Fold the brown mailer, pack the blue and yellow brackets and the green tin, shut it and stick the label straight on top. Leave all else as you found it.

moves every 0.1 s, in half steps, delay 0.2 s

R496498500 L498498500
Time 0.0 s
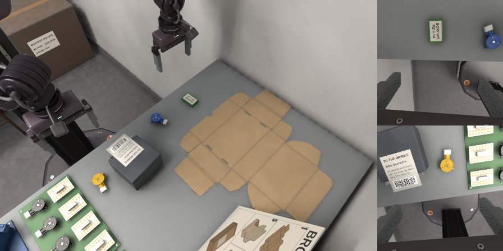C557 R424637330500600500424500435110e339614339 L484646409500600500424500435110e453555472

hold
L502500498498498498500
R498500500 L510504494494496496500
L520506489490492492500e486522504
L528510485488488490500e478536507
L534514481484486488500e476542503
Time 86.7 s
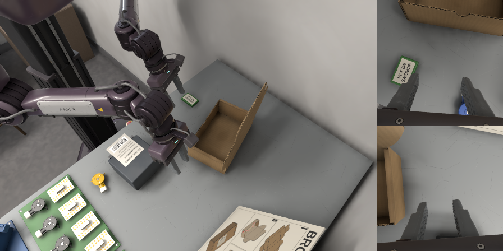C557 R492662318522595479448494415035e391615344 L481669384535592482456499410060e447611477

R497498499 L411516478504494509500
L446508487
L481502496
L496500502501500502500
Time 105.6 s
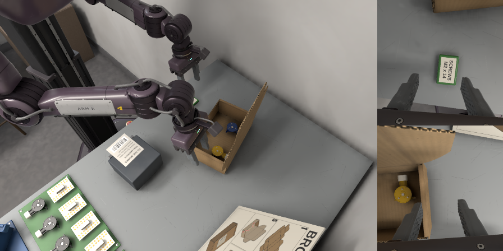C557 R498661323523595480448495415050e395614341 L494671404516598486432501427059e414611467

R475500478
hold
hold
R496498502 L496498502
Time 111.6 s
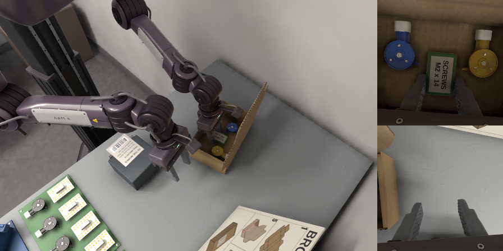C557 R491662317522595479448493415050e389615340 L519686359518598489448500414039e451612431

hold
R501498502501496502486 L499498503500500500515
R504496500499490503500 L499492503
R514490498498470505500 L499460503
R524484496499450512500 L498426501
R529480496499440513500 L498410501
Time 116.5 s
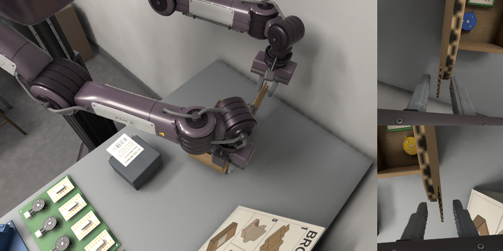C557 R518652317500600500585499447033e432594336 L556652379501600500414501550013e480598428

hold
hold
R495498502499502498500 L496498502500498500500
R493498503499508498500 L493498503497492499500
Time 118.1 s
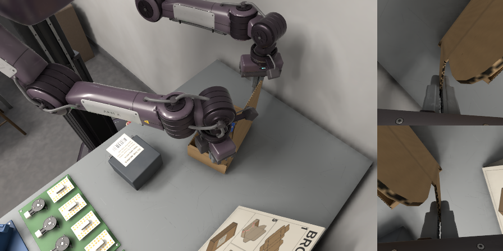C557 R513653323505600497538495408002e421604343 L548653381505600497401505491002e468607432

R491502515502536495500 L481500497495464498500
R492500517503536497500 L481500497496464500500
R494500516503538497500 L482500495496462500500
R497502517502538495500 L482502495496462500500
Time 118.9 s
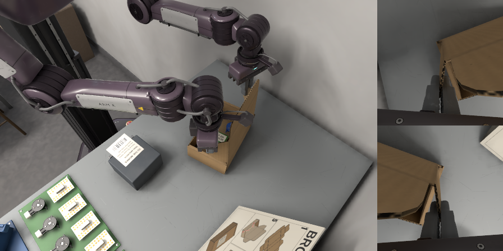C557 R511653331510599494479496402002e416608346 L540653379510599494423504437002e462610436

R500502515502536495500 L484502489493464499500
R500502515502534495500 L484502489493466499500
R499502513501528493500 L485502491492472497500
R497504512499522492500 L487504495491478495500
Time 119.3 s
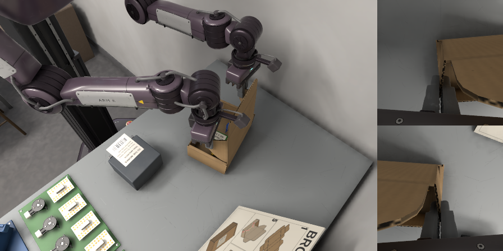C557 R511654334512599493454499411002e414608347 L538654377512599493443501418002e460611436

R494506511496516486500 L487506499491484491500
R491510510493510484500 L486510502489490485500
R488514508488504479500 L485514505487496480500
R486516508485502476500 L485518506485500476500
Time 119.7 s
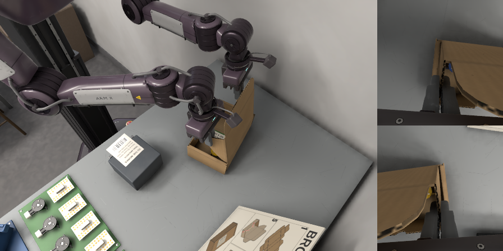C557 R511655336519597489443501418002e409611346 L536655377519597489453499412002e454614440

R486518508484500474500 L485520506484500474500
R488520508484500474500 L485522506484500474500e434508518
R488522508484500474500 L488524508484502474500e433504517
R489522505482498473500 L490526507485502472500e437500521
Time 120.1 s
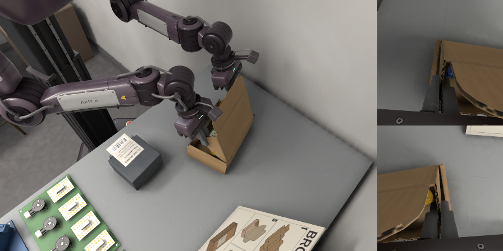C557 R509659338537590478443503418002e398613338 L533659378537590478454497411002e441616447

R491522504483496477500 L490524507486504473500e448498521
R493520503485496480500 L492520506488504479500
R493516503486496484500 L495518504492504482500
R495512502490498487500 L497514503494502485500
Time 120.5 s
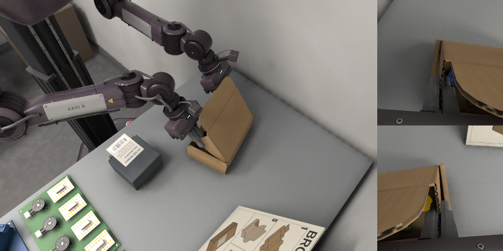C557 R507664339554578468445504417002e393611329 L531664379554578468451497413002e429616452

R496508502494500492500 L497510503496502491500
R498502501497500497500
R498500501 L496502502
hold
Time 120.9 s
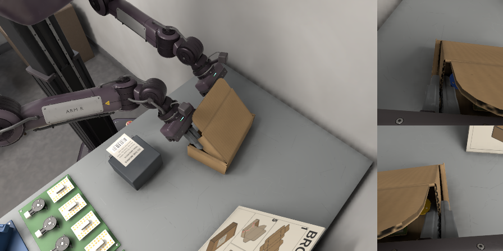C557 R506667339561570463446502416002e393610327 L531666380561570463450498414002e426615455

hold
R498500501500500500515
hold
hold
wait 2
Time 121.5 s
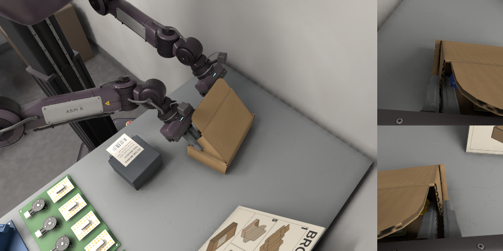C557 R506667339561570463447502415017e393610327 L531666380561570463450498414002e426615455

hold
R498498501494500492500e507496490
R500498500486500478500
R499500498478498466500
R497500499475498463500
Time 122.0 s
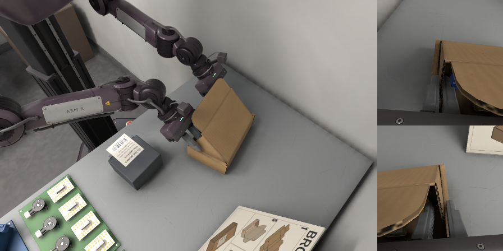C557 R506667339564566461447502415017e394610325 L531666380561570463450498414002e426616455

R498498501475500463500
R498496501475500463500 L498502501
R496496502481498471500
R496498502490500487500
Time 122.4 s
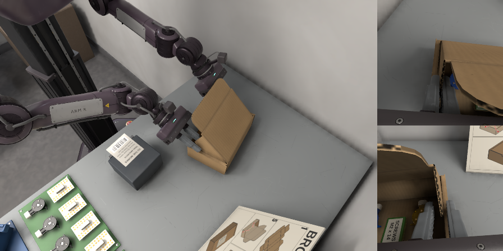C557 R506667339579539452448501415017e396611331 L531666380561570463450499414002e426616455

hold
R498500501500500500500
hold
R498498501500500500483
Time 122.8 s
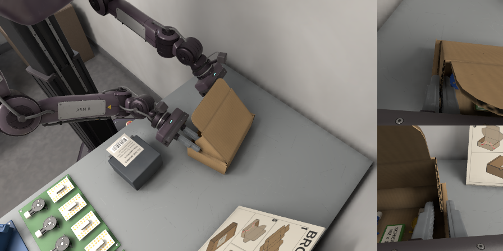C557 R506667339582528450448500414017e397612334 L531666380561570463450499414002e426616455

hold
hold
hold
hold
hold
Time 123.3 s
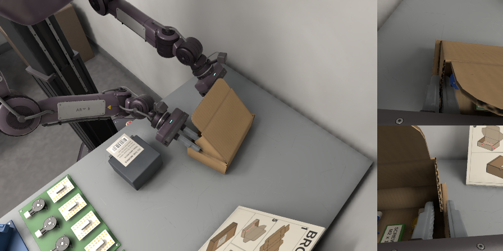C557 R506667339582528450448500414010e397612334 L531666380561570463450499414002e426616455

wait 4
R501500502
hold
hold
L498502501501500502540
L498502501501500502540
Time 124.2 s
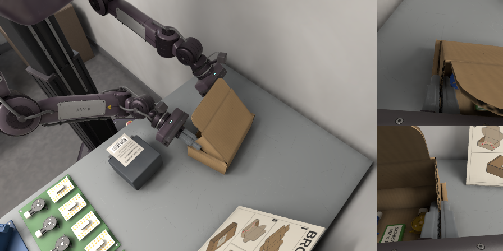C557 R506667339582528450448500414002e397612334 L531666380561570463450499414002e426616455

L498502501501500502540
L498502501501500502540
L500498500499500503535
L500496500
L498498501500500500500
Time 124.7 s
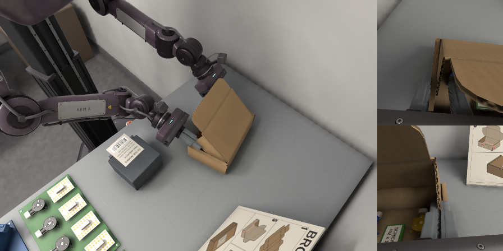C557 R506667339582528450448500414002e397612334 L531667380560571463450498414038e426616455

hold
L496494502
L483478510
L466460517500502500500
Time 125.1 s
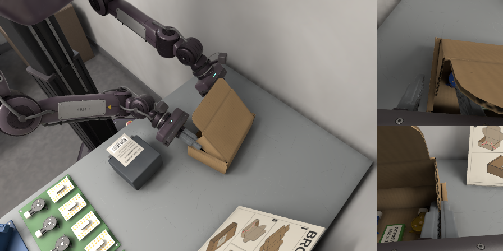C557 R506667339582528450448500414002e397612334 L530666380560571463450498414044e426616455

L453450518501506502500
L447442513501508502500
L441436504501514502500
L436432500503520503500
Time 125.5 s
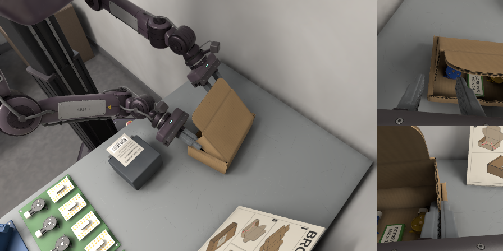C557 R506667339582528450448500414002e397612334 L520654383558571461446498416044e419613461

L444436492506524499500
L459442487510528493500
L478452481515534485500
L494460476521540478500
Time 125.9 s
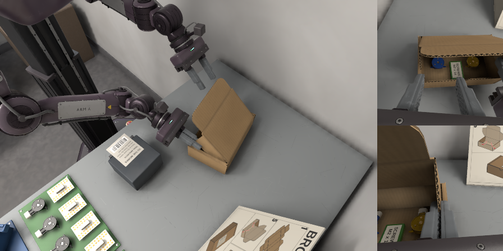C557 R506667339582528450448500414002e397612334 L510642382552573455433502426044e416611468

L506464473525544473500
L509464472530544469500
L511466471533544466500
L511468471535546465500
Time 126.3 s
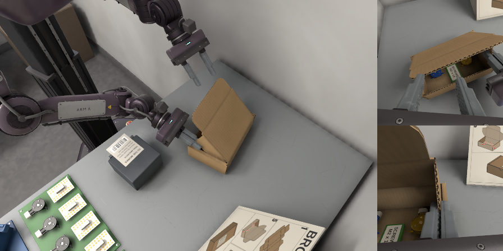C557 R506667339582528450448500414002e397612334 L511633375552571453415534459044e431613474

L512474468537546464500
L513482466535548465500
L517492460532552468500
L517502455528552474500
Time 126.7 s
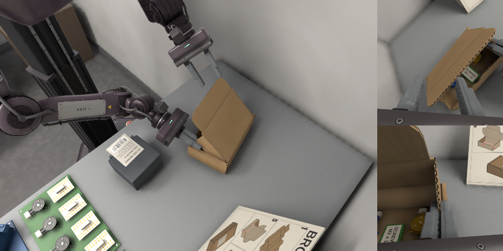C557 R506667339582528450448500414002e397612334 L514628368553570452421562502044e453610477

L516506458524548481500e492518442
L513508466518540487500e489516446
L507504482510522493500e496508467
L502500495503508497500
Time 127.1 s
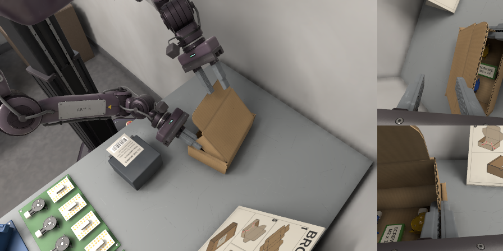C557 R506667339582528450448500414002e397612334 L518630360547571448435568535044e454613467

hold
hold
L488512508501498502500
L479526512502500504500
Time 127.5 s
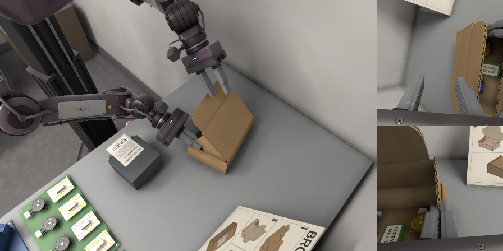C557 R506667339582528450448500414002e397612334 L518630360546571447438568538044e454613466

L479530512503500507500
L483530510507500510500
L487530506507500510500
L493534503506500508500
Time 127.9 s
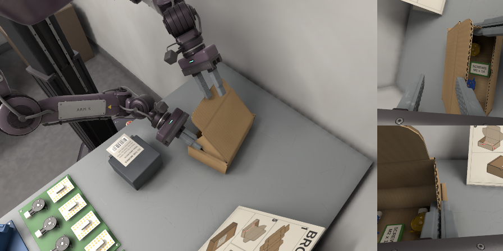C557 R506667339582527450448500414002e397612334 L515636362542575450434564540043e451614468

L498540501506500508500
L502540499506500508500
L507538495503498507500
L507536495502498505500
